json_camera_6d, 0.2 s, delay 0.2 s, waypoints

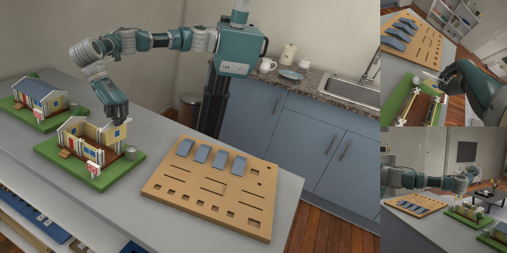R -234 -20 872, -11 85 51, 83 37 -42, 2, tips 15 37 125, 24 55 125, 6 54 125, -10 41 62, -22 40 56. Base. Camera 1538, 15 -84 -53
{"arm": {"position": [-0.234, -0.020, 0.872], "rotation": [0.547, -0.378, 0.747, 0.829, 0.366, -0.422], "gripper": 0.002, "thumb": [0.015, 0.037, 0.125], "index": [0.024, 0.055, 0.125], "middle": [0.006, 0.054, 0.125], "ring": [-0.010, 0.041, 0.062], "little": [-0.022, 0.040, 0.056]}, "base": [0.000, 0.000, 0.000]}

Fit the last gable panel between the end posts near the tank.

{"arm": {"position": [-0.257, -0.018, 0.877], "rotation": [0.502, -0.395, 0.770, 0.857, 0.348, -0.380], "gripper": 0.000, "thumb": [0.015, 0.042, 0.124], "index": [0.023, 0.054, 0.125], "middle": [0.006, 0.051, 0.124], "ring": [-0.010, 0.041, 0.063], "little": [-0.021, 0.040, 0.056]}, "base": [0.000, 0.000, 0.000]}
